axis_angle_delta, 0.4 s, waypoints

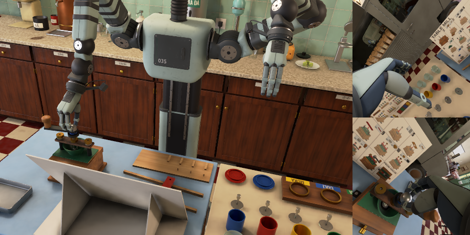R 464 -250 204, -1 0 -100, 99 -14 -1, 19, tips 12 24 104, 20 56 105, 4 55 106, -8 36 47. L 439 342 445, 0 0 -100, -100 0 0, 81, tips 13 10 103, 18 -89 104, 3 -89 105, -11 -90 102. Base. Camera 1241 282 776, -84 -19 -51, -25 97 6

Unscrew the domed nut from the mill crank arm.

right position: 0.0 0.3 -0.1; rotation: 0.02 0.00 1.00 43.8; gripper: 0.4; thumb: 0.2 1.3 -0.4; index: -0.2 -0.9 -0.2; middle: 0.0 -0.8 -0.3; ring: 0.0 0.0 0.0
left position: -0.1 0.0 0.0; rotation: 0.83 -0.54 0.13 0.1
base: 0.0 0.0 0.0
